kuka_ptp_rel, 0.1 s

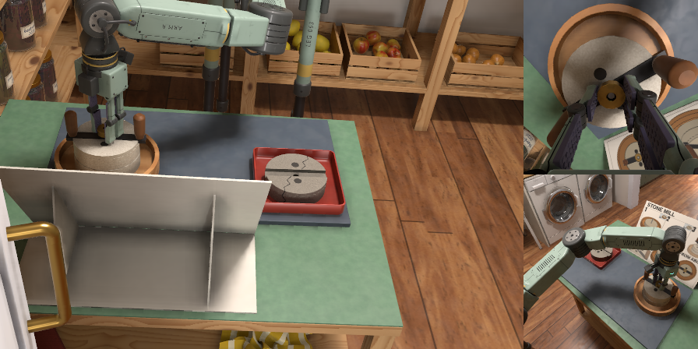R joints -15 105 81 71 78 103 142, 781 -225 120, 0 0 -100, 35 94 0, 31. Torso joints 520. Camera 1773 158 886, -77 -5 -64, -14 99 10

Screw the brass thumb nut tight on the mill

PTP_REL {A1 0.00, A2 -0.21, A3 -0.27, A4 -0.02, A5 0.29, A6 0.18, A7 6.20}
GRIP(20.2)
